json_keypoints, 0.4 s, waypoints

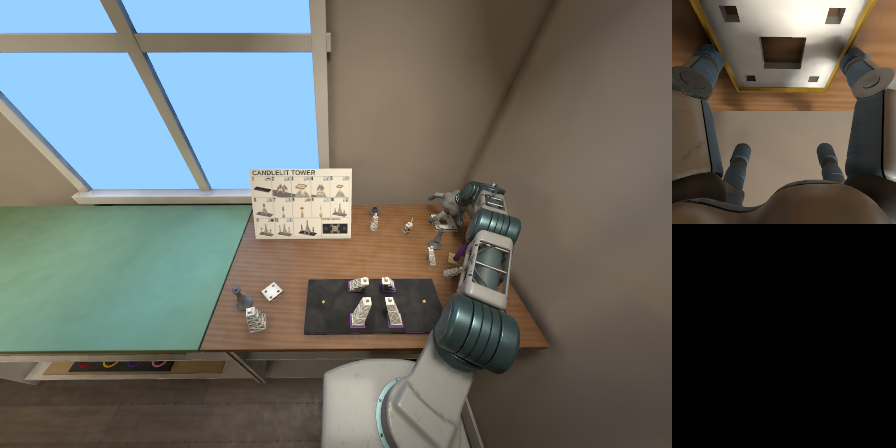R 820 -344 54, 58 0 -81, 58 71 41, 140, tips 0 -86 160, 82 0 161, 0 73 163, -74 0 163. Base. Head 0 45. Camera 21 163 753, 71 0 -71, 0 -100 0
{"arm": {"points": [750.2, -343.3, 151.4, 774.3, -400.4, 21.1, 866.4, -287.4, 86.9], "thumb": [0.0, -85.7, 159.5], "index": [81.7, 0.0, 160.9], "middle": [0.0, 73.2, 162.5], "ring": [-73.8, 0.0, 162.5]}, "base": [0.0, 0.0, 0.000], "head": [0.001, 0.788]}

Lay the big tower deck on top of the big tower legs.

{"arm": {"points": [749.7, -342.5, 148.6, 780.8, -390.8, 22.8, 859.6, -293.9, 80.2], "thumb": [0.0, -74.7, 161.5], "index": [68.1, 0.0, 163.7], "middle": [0.0, 66.2, 162.5], "ring": [-65.8, 0.0, 162.5]}, "base": [0.1, 0.0, 0.000]}
